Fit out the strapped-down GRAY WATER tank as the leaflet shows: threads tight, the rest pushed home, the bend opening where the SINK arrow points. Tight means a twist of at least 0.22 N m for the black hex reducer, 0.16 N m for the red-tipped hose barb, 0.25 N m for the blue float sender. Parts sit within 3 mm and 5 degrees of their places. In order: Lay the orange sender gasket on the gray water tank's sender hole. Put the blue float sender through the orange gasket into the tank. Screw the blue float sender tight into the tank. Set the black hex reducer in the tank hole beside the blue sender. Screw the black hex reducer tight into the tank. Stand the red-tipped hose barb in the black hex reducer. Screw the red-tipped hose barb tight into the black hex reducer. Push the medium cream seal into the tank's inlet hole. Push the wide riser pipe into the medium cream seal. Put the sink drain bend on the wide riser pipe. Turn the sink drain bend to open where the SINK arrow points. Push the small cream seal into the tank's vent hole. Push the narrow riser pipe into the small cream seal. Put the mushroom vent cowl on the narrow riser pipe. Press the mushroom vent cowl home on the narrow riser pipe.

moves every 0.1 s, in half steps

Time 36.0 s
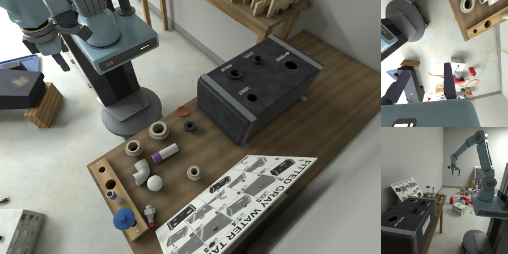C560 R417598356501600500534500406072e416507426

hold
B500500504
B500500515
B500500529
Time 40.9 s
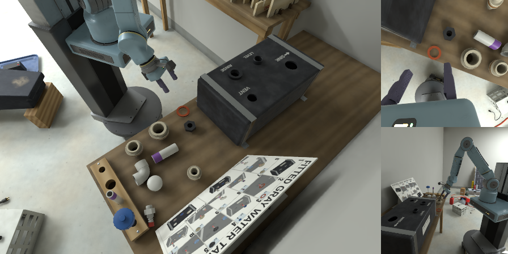C560 R480646375548583471463489408068e451526414

R511598492507532472500
R509586494505520481500
R506558497503510491500
R504538497
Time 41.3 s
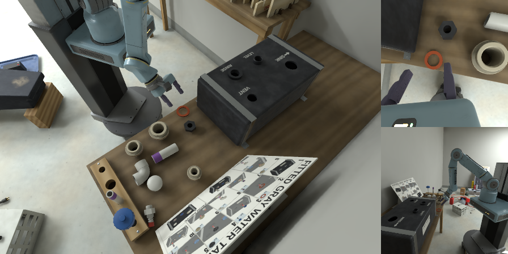C560 R482664373554577466447500416068e463545402

R504516499
R502508498
R502504500
hold
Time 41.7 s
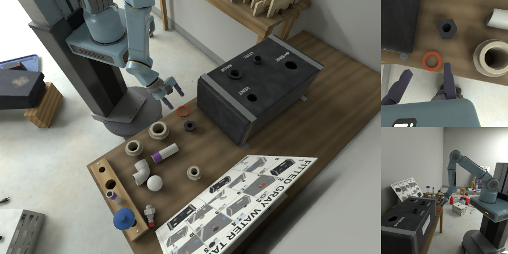C560 R482666373554577465446500416068e464547401

hold
hold
hold
R512524500
R524550500
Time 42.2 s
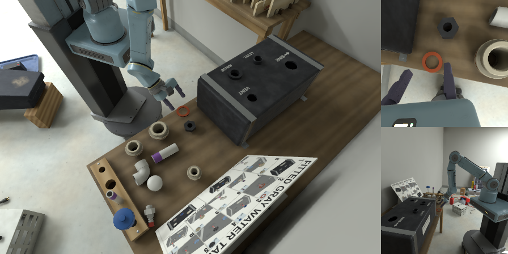C560 R484670373554577466447500415068e466549401

R528560497
R522552496500500498500
R516540497
R513530502
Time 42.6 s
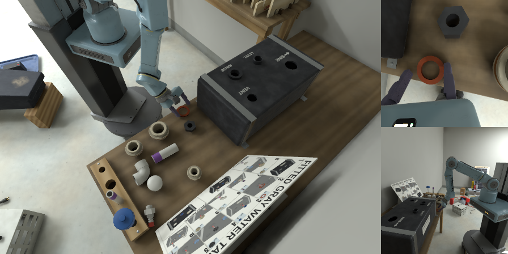C560 R489680372554576466447500416068e472561399

R507514503
R504506501
R504506501500500502490
R504506501500500502490
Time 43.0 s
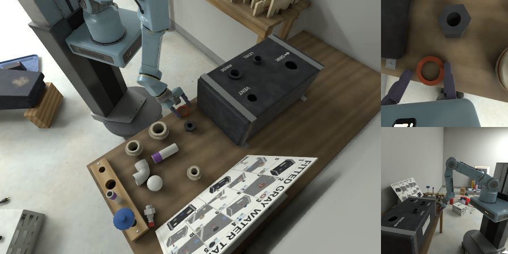C560 R489681372554576465446500416066e473562399

R504506501500500500490
R502506502500500500489
hold
R504506499500498502496
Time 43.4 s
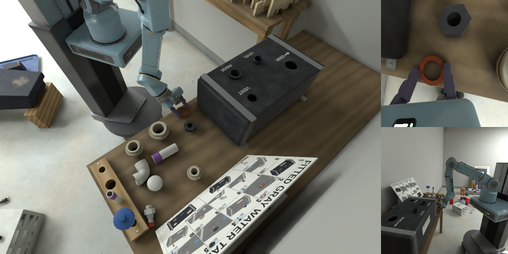C560 R489681372555576465446500416051e473562399

hold
R502506500
R502506500500500500500
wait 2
R504476497
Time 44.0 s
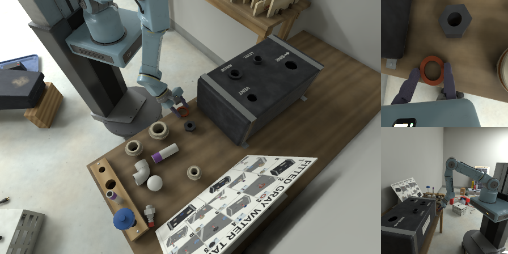C560 R489681372555576466447500415050e473562399

R503442495
R499412496
R498398498
R500392502500498500500e440396541
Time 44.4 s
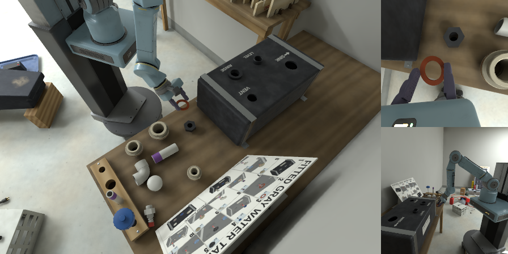C560 R489664372555576466447500415050e466546405

R503392508
R509396515
R518402523500498502500
R535408528
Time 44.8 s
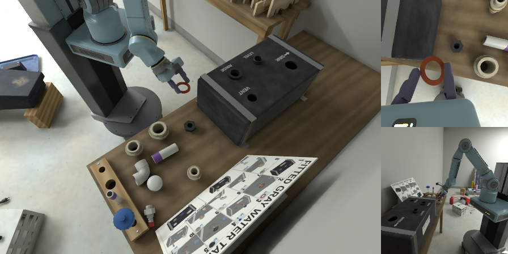C560 R491641375555577467448500414050e454526418

R551422536500498500500
R570444541
R587462544500498500500
R597482544500498500500
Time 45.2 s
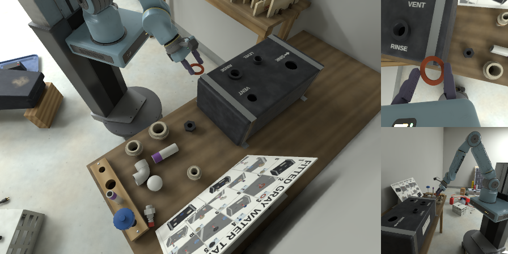C560 R506628384555577468449500414050e452518431

R596498538e554516545
R598506536500498500500e565526546
R601510535e567530545
R601510531e562534540
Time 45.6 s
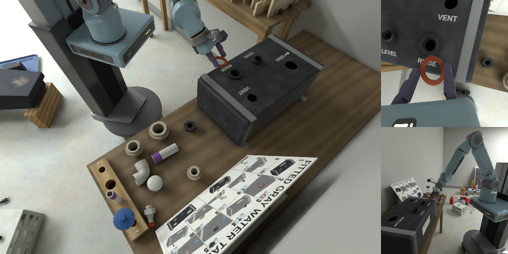C560 R527629392556577468450500413050e464523440

R598510530500498498500e554536531
R598508530e548536522
R600504525500498500500e542536511
R593500523e534532496
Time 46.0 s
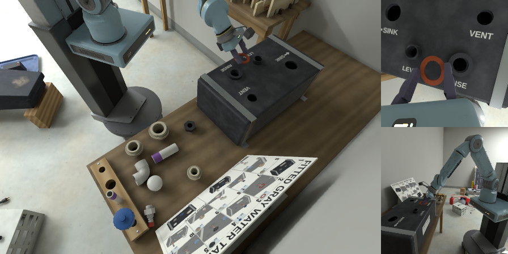C560 R549630399556577469451500413050e475531445

R587496520
R557500513
R532504507
R514504502
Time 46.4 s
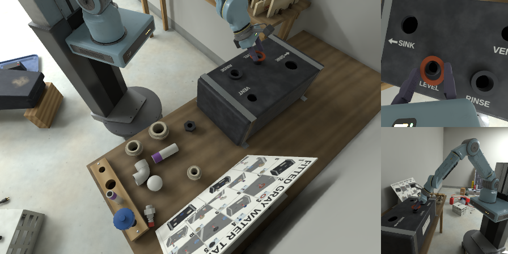C560 R562631402556577469452500413050e480536443

R508502501
hold
R500502500
hold
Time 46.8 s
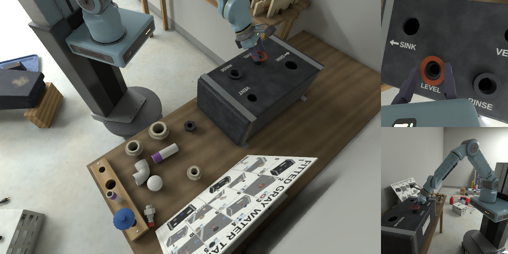C560 R563631402556577469452500412050e480537442

hold
hold
R503504506498500500500
R504508510
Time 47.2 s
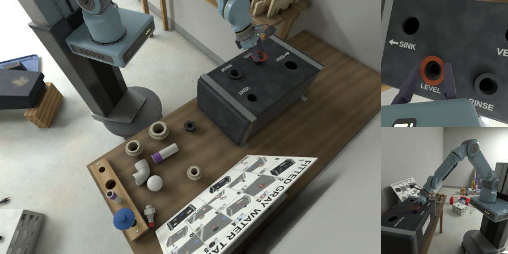C560 R564632403556577469452500412050e481537443

R503508508
R500508500
R500512500
R500514500498498500506
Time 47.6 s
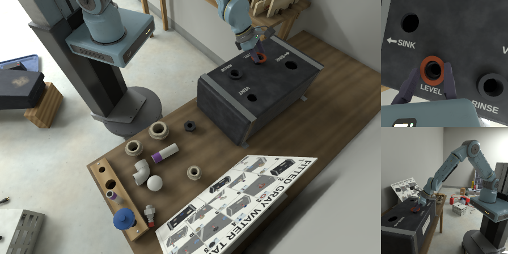C560 R564634403556577469452499412050e483539445

hold
R497502496500500500500
hold
R500502498
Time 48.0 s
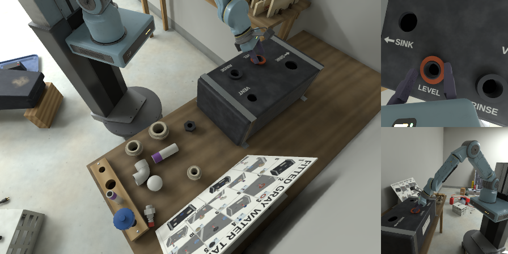C560 R564635403556577469452499412056e483539446

hold
R500504500
R500508500
R500510500
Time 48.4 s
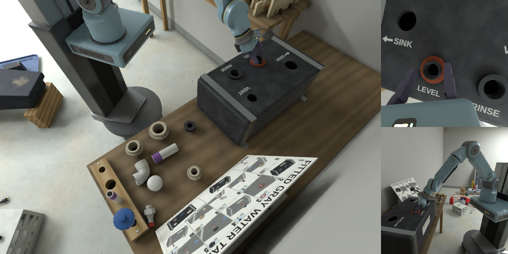C560 R564636403556577469452499412056e484540446

R500510498
R500510498500500500510
R497506496
R495500493
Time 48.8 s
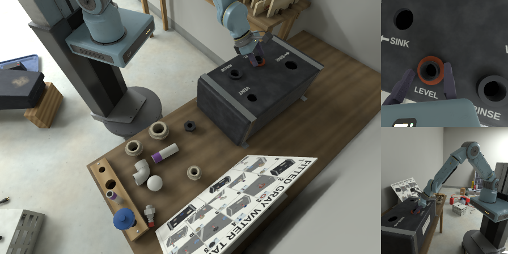C560 R563637402556577469452499412066e485541446

hold
R500498498
hold
hold
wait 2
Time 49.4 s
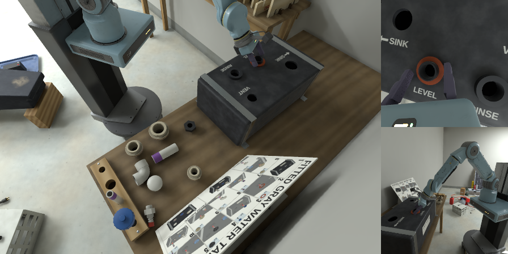C560 R563637401556577469452499412066e484541446

R485476493500502500500
R464456480500504500503
R443456453502508500500
R431478431502510502500
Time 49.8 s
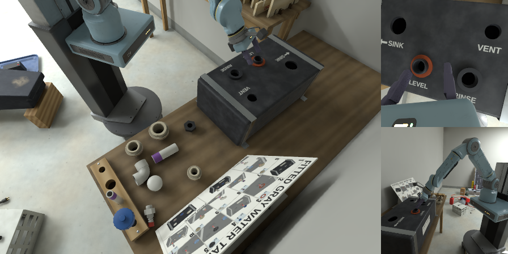C560 R554630394555577467448500414069e478534442

R425488418502512502500
R425494418500512502500
R424498414500512502500
R426500413502514502500
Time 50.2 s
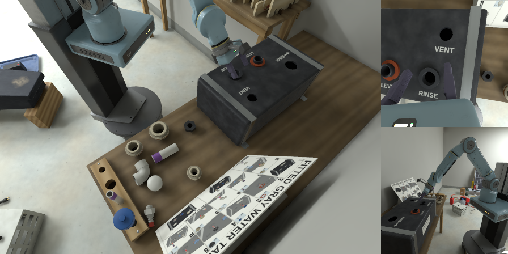C560 R540629378551578463442499419069e470530432

R427500415502514502500
R424502414500516502500
R425502416500516500500
R425502416500516500500
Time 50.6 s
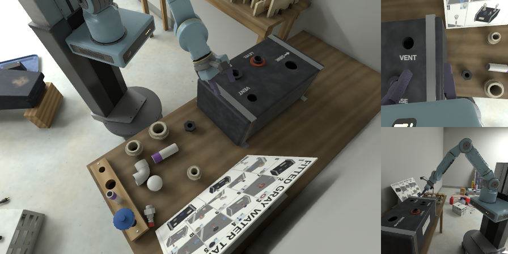C560 R522629357545578457432500427069e462529420

R422504414500516500500
R424504414500516502500
R424504414500516502500
R422504414500516500500
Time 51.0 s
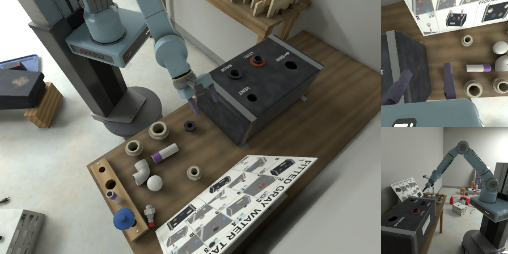C560 R505630338539579452423499436069e452531408

R425504418500516498500
R425502418500518500500
R425504416500516500500
R425504416500516498500
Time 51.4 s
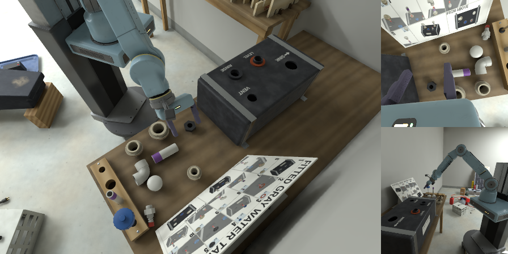C560 R491631322534579448417499444069e439534396

R422504414500516498500e441526451
R423504416498516500500e441530453
R425506418498514500500e439534454
R423504416498514498500e440538456
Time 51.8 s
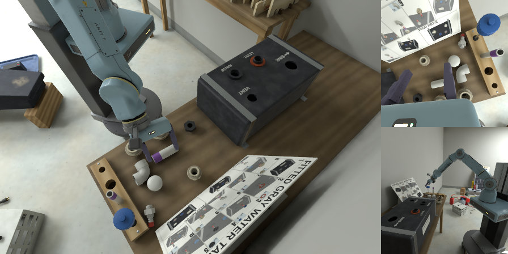C560 R472632301527578444410500456069e425541385

R425506418498514498500e440542458
R425506420498512498500e440546460
R423508416500512498500
R425510420500512500500
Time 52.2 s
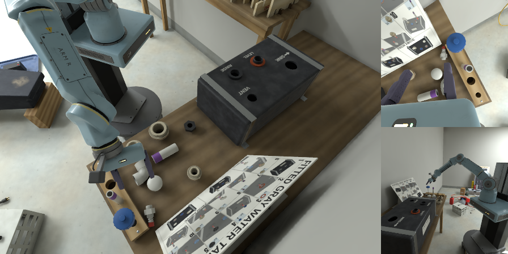C560 R456633282522577441406500465069e411551376

R430516421498510500500
R441518429498508498500
R459520452
R477518472
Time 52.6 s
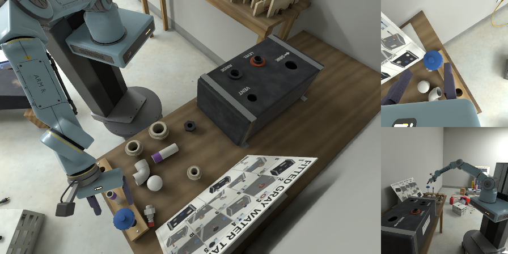C560 R445637269520577439405501469069e403565369

R494512487
R499506494
R500500498
hold
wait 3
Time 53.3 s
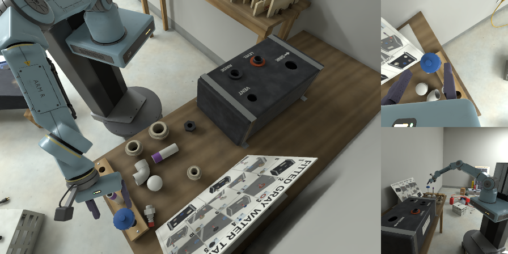C560 R444639268520577439405500469069e402568368

R509520494
R517540491
R518552489
R514546487
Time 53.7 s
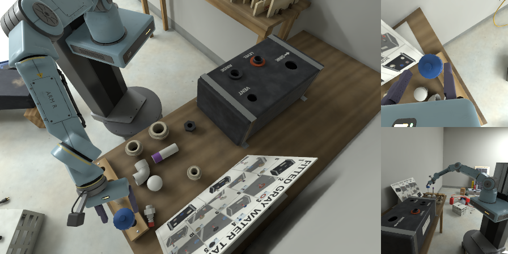C560 R447647266520577439405500469069e405574365

R510542488
R508538490
R507524495
R510514498
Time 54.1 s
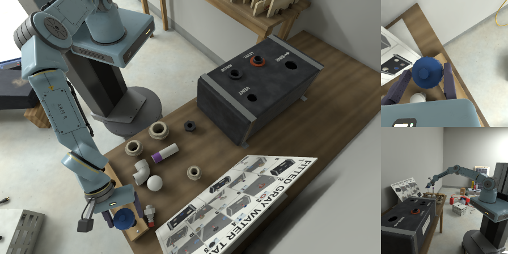C560 R449654264520577439405500469069e408582364

hold
hold
hold
R502500500500500500460
R502500500500500500460
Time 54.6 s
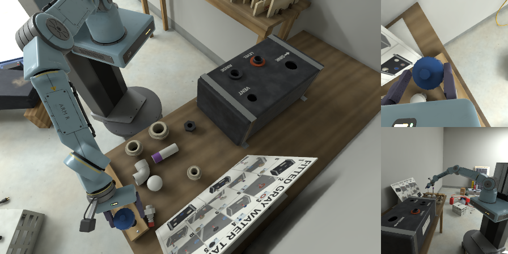C560 R450654264520577439405500469069e408582363

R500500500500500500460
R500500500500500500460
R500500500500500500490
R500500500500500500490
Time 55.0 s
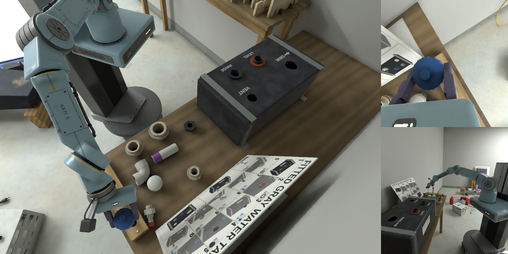C560 R450654264520577439405500469053e408582363

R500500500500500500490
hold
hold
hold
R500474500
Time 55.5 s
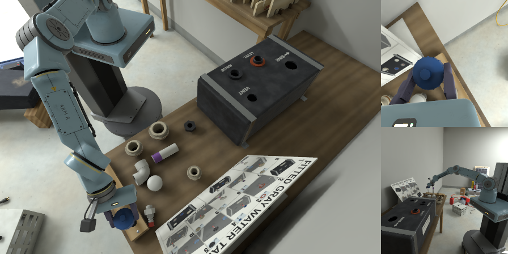C560 R450654264520577439405500469052e408582363

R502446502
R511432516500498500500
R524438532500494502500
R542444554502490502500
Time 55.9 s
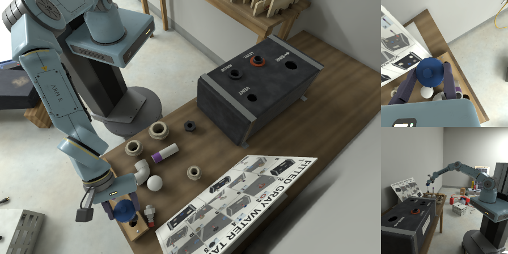C560 R454640269521577440406499466053e408571366

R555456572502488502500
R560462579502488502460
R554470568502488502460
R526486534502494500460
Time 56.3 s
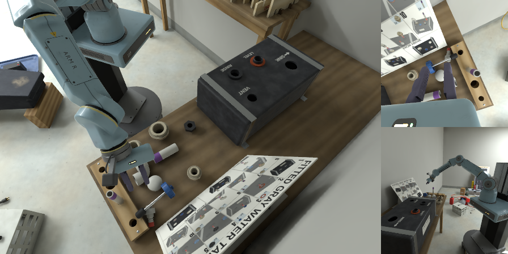C560 R465632284526578443409499458024e412555373

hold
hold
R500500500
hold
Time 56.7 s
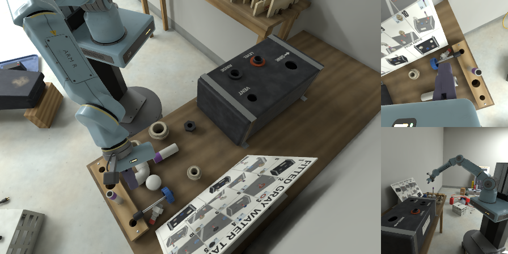C560 R465632285526578443409500458000e412554374

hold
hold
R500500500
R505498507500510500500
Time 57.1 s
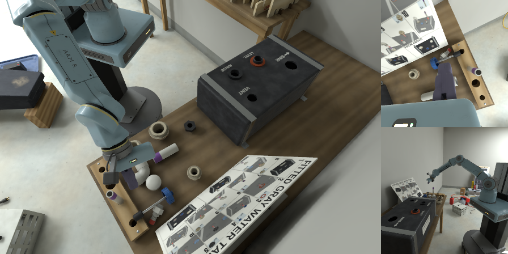C560 R465632285525578443409500459000e412554374

R514492520502528498500
R523500527501540496500
R522522521499544494500
R519538515497546494500
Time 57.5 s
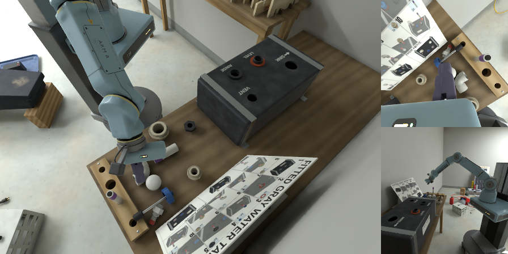C560 R469635289511578438401504488000e429549380

R521544517495548493540
R521544517492550491540
R519548517490554492540
R521554519486560490540
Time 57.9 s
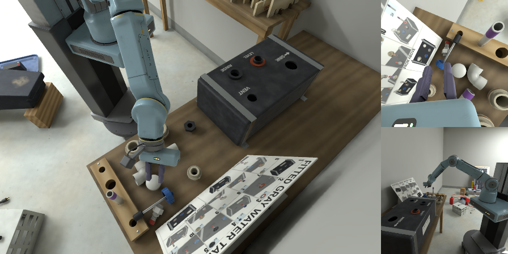C560 R473645293490574433404511526032e455556387

R522556521482562489539
R524562522478564490500
R524564524474562488500
R524566522474554490500e561600526
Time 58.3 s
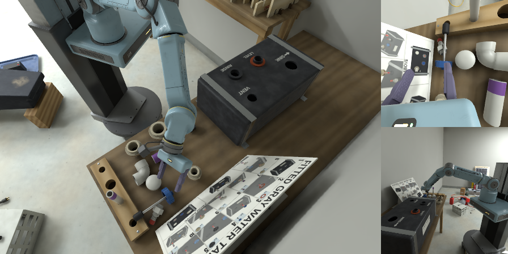C560 R478658298466565432427527563064e477576396

R518564519476546492500e534590508
R508550509483530495500e514564500
R502532502489514498500e503540491
R498518498496506499500e496520489
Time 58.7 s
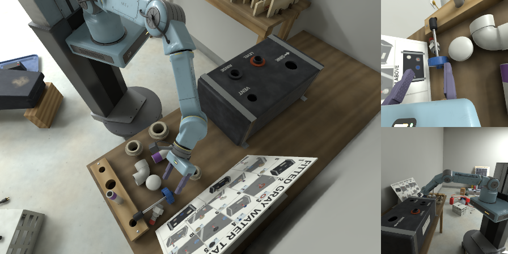C560 R480667299454558433441537572064e481590396

R500510498e495506493
R500504500500500500500e497502496
Re498500498
hold
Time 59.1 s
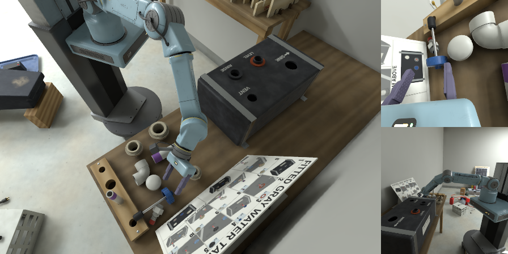C560 R480668299454558433442537572064e480591395

hold
hold
R496516487510498498500
R492530475518496497500e450512446
R487538474514498498500e448522446
